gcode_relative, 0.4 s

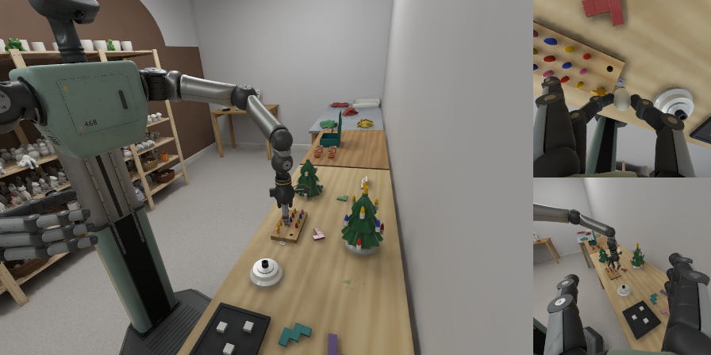R 534 -281 492, 22 97 -11, 97 -23 -3, 126, tips 0 -75 145, 23 74 147, 0 74 147, -23 74 147. L 581 308 127, 0 -1 -100, 52 -85 1, 19, tips 0 19 145, 23 -90 140, 0 -18 146, -23 -90 140. Base. Camera 1010 -387 688, -53 73 -42, 83 55 -9

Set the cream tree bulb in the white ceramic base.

T2 G91 G1 X0.6 Y-25.4 Z2.7 A-0.2 B0.0 C16.5 S4.6
